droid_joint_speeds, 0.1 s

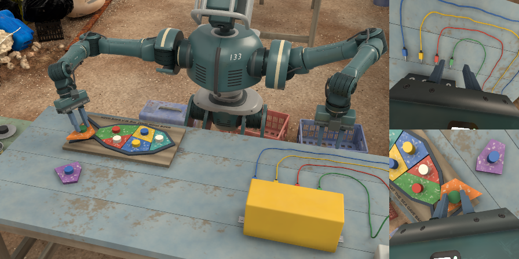R joints 90 89 -83 100 -71 83 -53, 406 -433 90, 18 33 -93, 90 -44 1, 28. L joints -10 117 15 106 -63 87 -159, 379 410 166, 0 0 -100, 0 100 0, 44. Torso joints 287. Base. Camera 1480 287 980, -77 -22 -59, -27 96 -1

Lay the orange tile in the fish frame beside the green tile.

[-0.15, 0.50, -0.05, 0.20, 0.13, 0.06, -0.81, 1.00, -0.01, 0.00, 0.00, 0.00, 0.00, 0.00, 0.00, 0.60, 0.000, 0.000, 0.000, 0.00]
